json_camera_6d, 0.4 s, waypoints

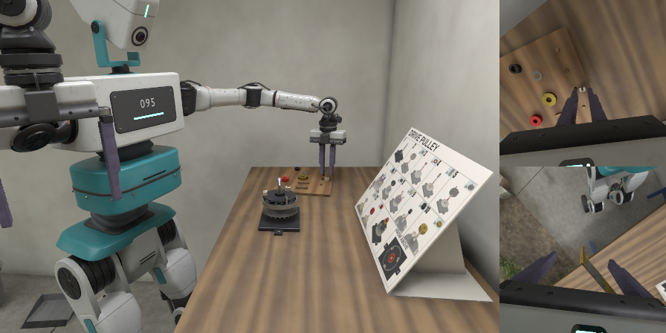R -267 52 455, 5 95 30, 82 -21 53, 128. L 305 20 1245, 5 95 30, 85 12 -51, 24. Camera 1273, -5 -95 -30
{"right": {"position": [-0.267, 0.052, 0.455], "rotation": [-0.569, -0.221, 0.792, 0.821, -0.207, 0.532], "gripper": 0.128}, "left": {"position": [0.305, 0.020, 1.245], "rotation": [0.521, -0.275, 0.808, 0.852, 0.117, -0.510], "gripper": 0.024}}

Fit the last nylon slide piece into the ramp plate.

{"right": {"position": [-0.267, 0.052, 0.454], "rotation": [-0.569, -0.222, 0.792, 0.821, -0.207, 0.532], "gripper": 0.128}, "left": {"position": [0.308, 0.020, 1.249], "rotation": [0.484, -0.280, 0.829, 0.874, 0.105, -0.475], "gripper": 0.024}}
